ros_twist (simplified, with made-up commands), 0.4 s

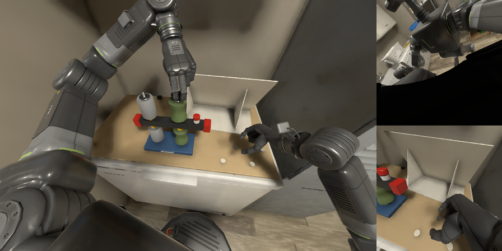R 420 -41 959, -13 49 -87, 97 26 0, 32, tips 16 15 124, 15 79 125, 6 43 74, -10 40 66, -22 39 59. L 390 205 1137, 0 0 -100, 73 68 0, 27, tips 16 -26 124, 24 -68 126, 5 -68 125, -10 -43 56, -22 -42 50. Base. Head 23 44. Camera 98 33 1355, 61 29 -74, 40 -92 -3

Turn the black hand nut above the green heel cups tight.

right_twist: {linear: {x: 0.000, y: 0.000, z: 0.000}, angular: {x: 0.00, y: 0.00, z: 0.00}}
right_gripper: {position: 0.032}
right_thumb: {thumb_x: 0.000, thumb_y: 0.000, thumb_z: 0.000}
right_index: {index_x: 0.000, index_y: 0.000, index_z: 0.000}
right_middle: {middle_x: 0.000, middle_y: 0.000, middle_z: 0.000}
right_ring: {ring_x: 0.000, ring_y: 0.000, ring_z: 0.000}
right_little: {little_x: 0.000, little_y: 0.000, little_z: 0.000}
left_twist: {linear: {x: -0.001, y: -0.001, z: 0.000}, angular: {x: 0.00, y: -0.01, z: 0.66}}
left_gripper: {position: 0.031}
left_thumb: {thumb_x: -0.001, thumb_y: 0.062, thumb_z: 0.019}
left_index: {index_x: 0.005, index_y: -0.035, index_z: 0.009}
left_middle: {middle_x: -0.002, middle_y: -0.036, middle_z: 0.012}
left_ring: {ring_x: 0.000, ring_y: 0.000, ring_z: 0.000}
left_little: {little_x: 0.000, little_y: 0.000, little_z: 0.000}
cmd_vel: {linear: {x: 0.000, y: 0.000}, angular: {z: 0.000}}
head: {pan: 0.00, tilt: 0.00}
